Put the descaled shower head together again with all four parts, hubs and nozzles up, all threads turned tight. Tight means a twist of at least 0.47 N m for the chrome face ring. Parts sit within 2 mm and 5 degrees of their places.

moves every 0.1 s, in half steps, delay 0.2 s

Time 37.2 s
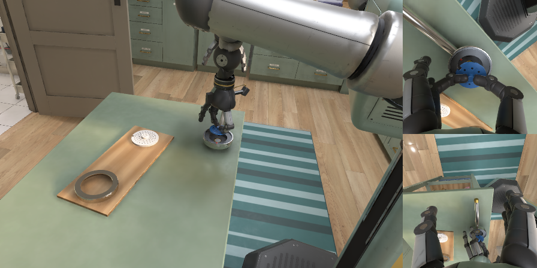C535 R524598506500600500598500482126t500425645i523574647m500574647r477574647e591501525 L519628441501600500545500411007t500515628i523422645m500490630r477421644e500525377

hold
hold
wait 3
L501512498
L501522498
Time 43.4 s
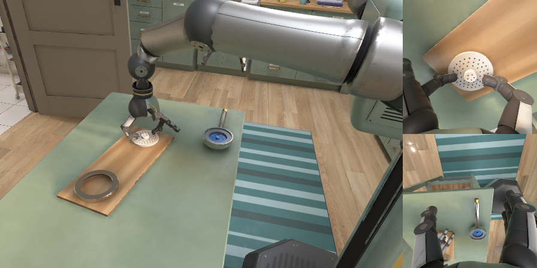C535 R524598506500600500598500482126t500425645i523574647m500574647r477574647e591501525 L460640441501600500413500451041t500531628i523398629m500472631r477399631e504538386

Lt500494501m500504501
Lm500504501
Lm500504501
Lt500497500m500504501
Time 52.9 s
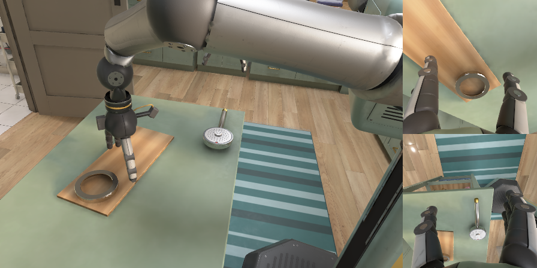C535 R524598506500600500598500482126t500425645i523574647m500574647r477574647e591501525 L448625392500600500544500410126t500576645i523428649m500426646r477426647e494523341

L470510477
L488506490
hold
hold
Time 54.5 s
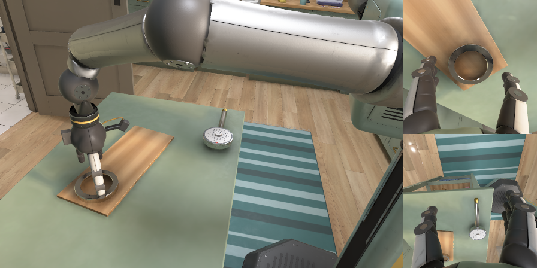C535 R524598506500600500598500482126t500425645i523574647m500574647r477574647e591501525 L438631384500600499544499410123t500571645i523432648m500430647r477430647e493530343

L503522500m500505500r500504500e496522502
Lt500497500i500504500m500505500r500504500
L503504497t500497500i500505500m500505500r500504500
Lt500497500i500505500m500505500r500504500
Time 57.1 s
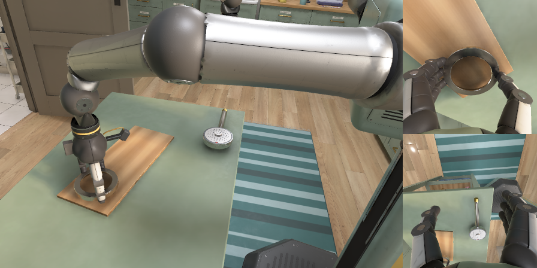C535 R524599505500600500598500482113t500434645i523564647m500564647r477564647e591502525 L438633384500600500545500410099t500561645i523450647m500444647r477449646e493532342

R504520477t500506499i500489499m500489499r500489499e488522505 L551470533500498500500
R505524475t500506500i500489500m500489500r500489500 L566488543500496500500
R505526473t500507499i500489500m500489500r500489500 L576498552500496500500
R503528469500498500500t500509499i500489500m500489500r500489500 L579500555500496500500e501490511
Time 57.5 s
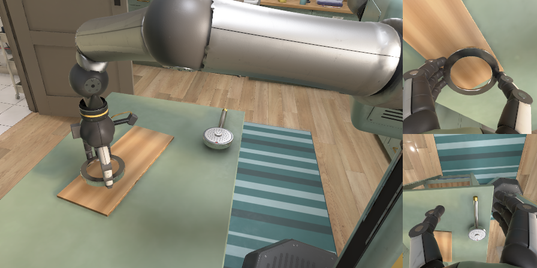C535 R524603501500600500598500482091t500442645i523551646m500551646r477551646e589506526 L446625390500600500546500411099t500561645i523450647m500444647r477449646e493527339

R505530467t500510500i500495500m500495500r500495500 L582500555500496500500
R506528468t500510500i500495500m500495500r500495500 L581500556500496500500
R506528468t500510500i500496500m500496500r500496500 L584502556498496499500e503480534
R503528469t500510500i500497500m500497500r500497500 L584500556498496499500e503478542
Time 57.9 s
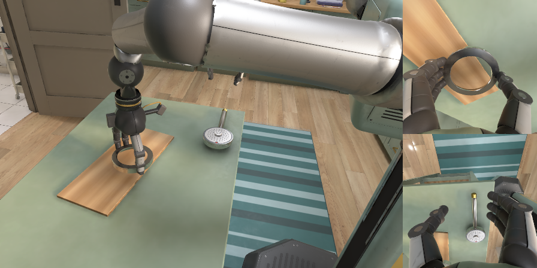C535 R525609494501600500598500483073t500450645i523540646m500540646r477540646e585508525 L463625402499600500549500413099t500561645i523450647m500444647r477449646e493526341

R505530467t500506500i500495500m500495500r500495500 L584498559500496500500e503486542
R506530468t500501500i500499500m500499500r500499500 L582502558501496498500
R505530470t500502500 L581502556501496498500
R503530471499498502500t500502500 L581500556500494500500e509488557
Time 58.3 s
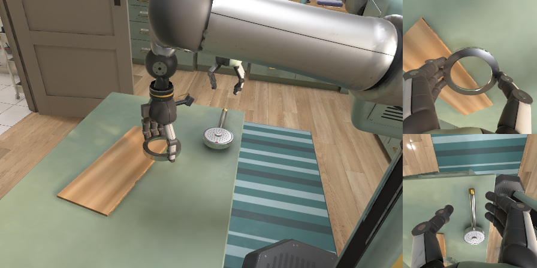C535 R526615488501600500598499483059t500459645i523536646m500536646r477536646e580511524 L481624415500600500552500415099t500561645i523450647m500444647r477449646e494524350

R504532474 L581500556e513476564
R504530480 L582500558500496500500e515484563
R505528485 L582502555500496500500e515498560
R503526490 L579502552500496500500e516506561
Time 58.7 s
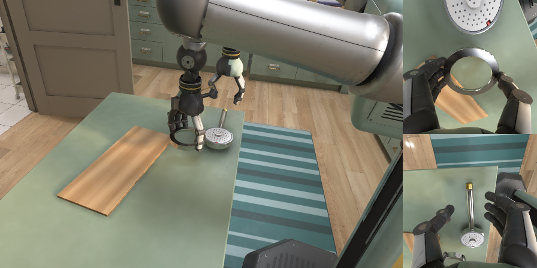C535 R526621482500600500599500483058t500461645i523536646m500536646r477536646e576514522 L499624428500600500555500416099t500561645i523450647m500444647r477449646e496522363

R502522494 L566500546502496501500e517502554
R501516496 L554500538
R500510497 L537500524501498498500
R500506497 L524502512
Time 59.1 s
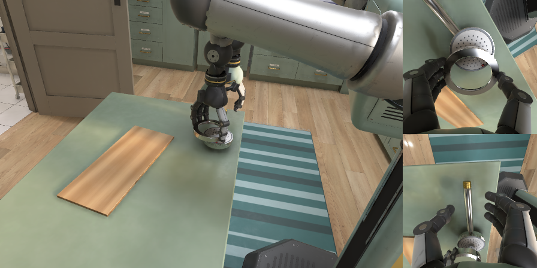C535 R527626481500600500599500483058t500461645i523537646m500536646r477536646e574517522 L515624439500600500557500418099t500561645i523450647m500444647r477449646e500523375

R500504497 L510502503
hold
hold
hold
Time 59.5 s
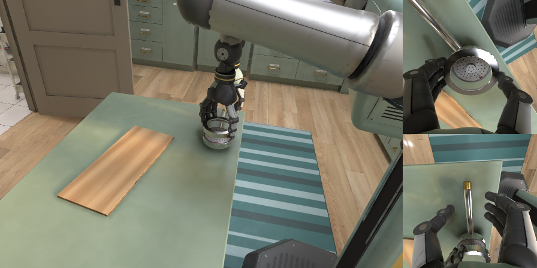C535 R526627481500600500599500483058t500461645i523537646m500536646r477536646e574517522 L519624442501600500558500419099t500561645i523450647m500444647r477449646e501524377

L501500498
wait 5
R499512492500502500500t500501500i500499500m500499500r500499500 L501516496
R498526487500504500500t500505500i500495500m500495500r500495500 L501528496
R495538488 L501530496
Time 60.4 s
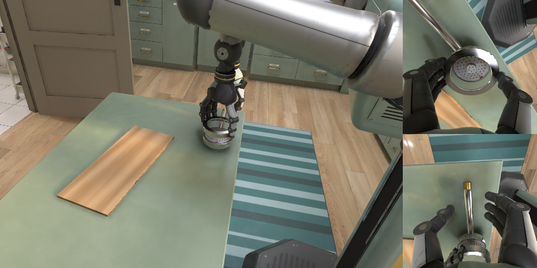C535 R526628480500600499598500483058t500461645i523536646m500536646r477536646e573518522 L519625442501600500558500419099t500561645i523450647m500444647r477449646e500525377

R496542489500504500500t500505500i500495500m500495500r500495500 L500526497
R499532492t500505500i500495500m500495500r500495500 L500522497
R501520496502500501500t500505500i500495500m500495500r500495500 L503516497
Rt500505500i500495500m500495500r500495500 L503508497
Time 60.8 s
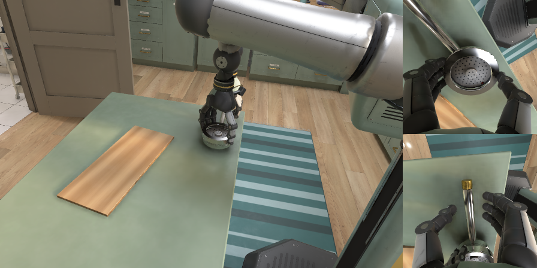C535 R525636478500600499598500480048t500466645i523531647m500531647r477531647e570523520 L519631442501600500558499419099t500561645i523450647m500444647r477449646e500528378

R501504498t500505500i500495500m500495500r500495500
Rt500505500i500495500m500495500r500495500 L501504498499500502500
Rt500505500i500495500m500495500r500495500
Rt500505500i500495500m500495500r500495500
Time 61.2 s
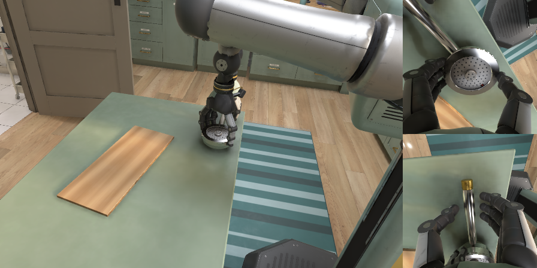C535 R525637478500600500598500481037t500471645i523525646m500525646r477525646e569524520 L519632442500600500558500419099t500561645i523450646m500444647r477449646e500529378

Rt500505500i500495500m500495500r500495500
Rt500505500i500495500m500495500r500495500
Rt500505500i500495500m500495500r500495500
Rt500505500i500495500m500495500r500495500
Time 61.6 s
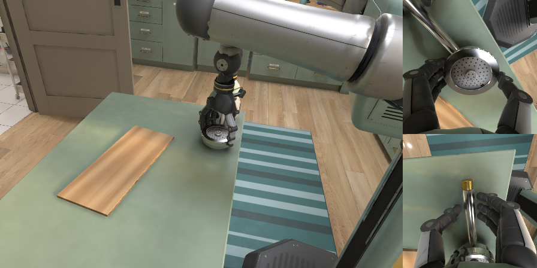C535 R525637478500600500598500481026t500476645i523520646m500520646r477520646e569524520 L519631442500600500558500419099t500561645i523450646m500444647r477449646e500529378

Rt500505500i500495500m500495500r500495500 L500504497500500500500
Rt500505500i500495500m500498500r500499500
Rt500506498i500497499m500497499r500497499
Rt500517492i500492496m500492496r500491496
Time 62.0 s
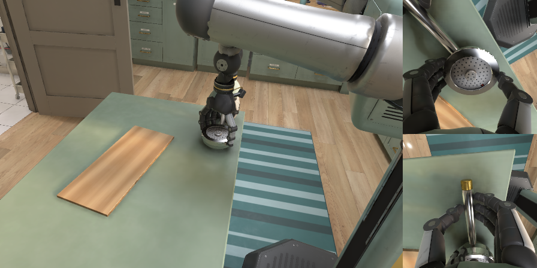C535 R525637478500600500598500481019t500480646i523516647m500516647r477517647e569524520 L519632442500600500558500419099t500561645i523450646m500444647r477449646e500529378

Rt500527486i500486494m500486494r500485494
Rt500529484i500485493m500485493r500484493 L503502497500504500500
Ri500484494m500484494r500484494 L503504497500522500500
L503504497498548499500e506478508
Rt500527486 L503502497497578500500
L503504497497600500500
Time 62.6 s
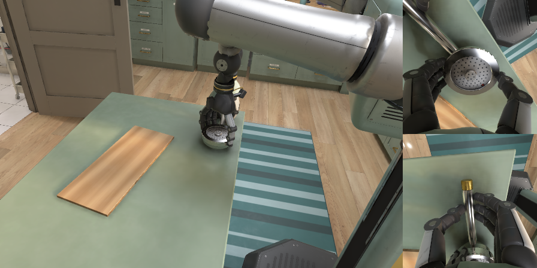C535 R525637478500600500598500481016t500482644i523515646m500515646r477516646e569524520 L519632442500600501548500413099t500561645i523450646m500444647r477449646e501527378

L504504495498610499500e512464510
L504504495498610499500
L502502494496614499500
L501502496496612499500e518464518
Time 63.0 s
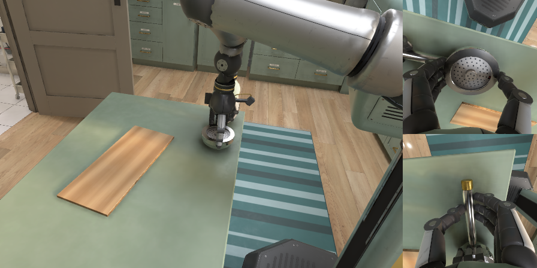C535 R525637478500600500598500481016t500482644i523515646m500515646r477515646e569524520 L519632442500600501476501403099t500561645i523450646m500444647r477449646e503521380

L501504496497610500500
L500504494497610500500e520460514
L500502494498612499500
L500502494498612499500
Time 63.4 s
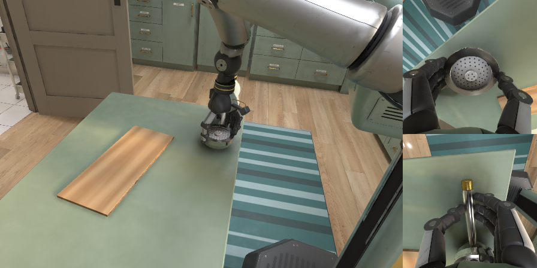C535 R525637478500600500598500481016t500482644i523515646m500515646r477515646e569524520 L520632441500600501412500453099t500561645i523450647m500444647r477449646e506514383

L500502494497612500500
L500502494499610502500e513480509
L500502494498610499500e500496497
L498502496498612499500e500498497
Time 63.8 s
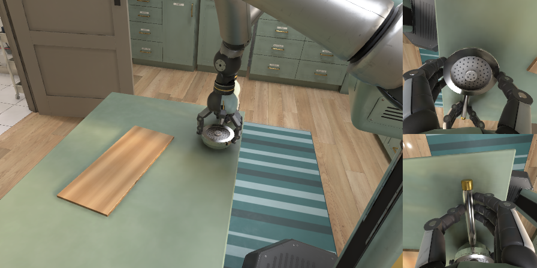C535 R525637478500600500598500481016t500482644i523515646m500515646r477515646e569524520 L519632441500600500406500534099t500561645i523450647m500444647r477449646e509509386

L498502496498612499500e501496498
L500502497498610499500e498496496
L500502497498612499500e502496501
L498502499498612499500e502498501
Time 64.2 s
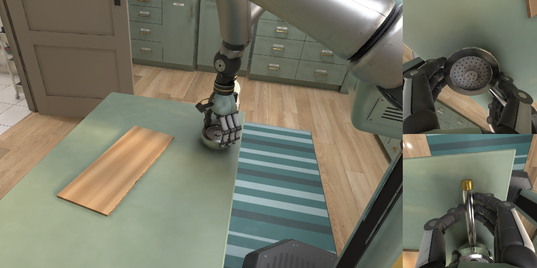C535 R525637478500600500598500481016t500482644i523515646m500515646r477515646e569524520 L519632441500600500462500593099t500562645i523450647m500445647r477449646e509509385

L498502499497612500500e503496503
L498500499497610500500e503496503
L498502499496612499500e503498503
L500502500497612497500e506494505
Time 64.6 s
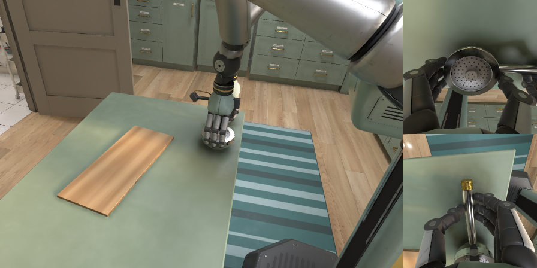C535 R525637478500600500598500481016t500482644i523515646m500515646r477515646e569524520 L519632441500600501544499590099t500561645i523450647m500445647r477449646e509509385

L501502498498612499500e503496503
L501502498497606500500
L501500498497588500500
L501500498498564499500
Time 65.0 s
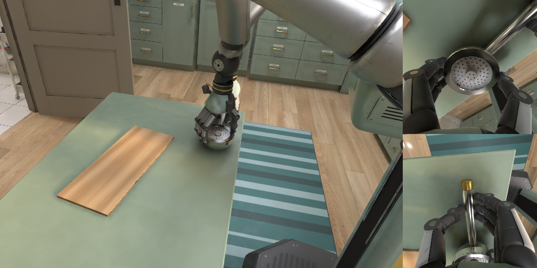C535 R525637478500600500598500480016t500482644i523516646m500515646r477515646e569524520 L518632441500600501596500528099t500561645i523450647m500445647r477449646e510508387

L503502497500534500500
hold
L501500496
hold
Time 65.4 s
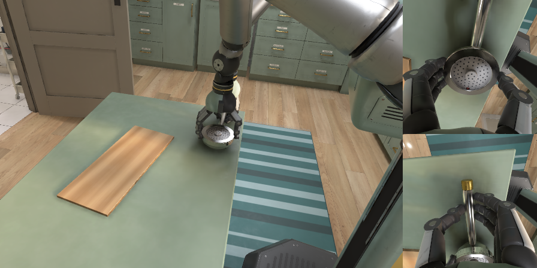C535 R525637478500600500598500481016t500482644i523516646m500515646r477515646e569524520 L519632442500600500599500488099t500561645i523450647m500445647r477449646e512506388

Lt500472501i500516500m500514501r500516500
L501502496500496500500t500490501i500506500m500505500r500506500
L501502496500494500500t500501500i500499500m500499500r500499500
L501500496500492500500
L501500498500490500500i500499500m500499500r500499500
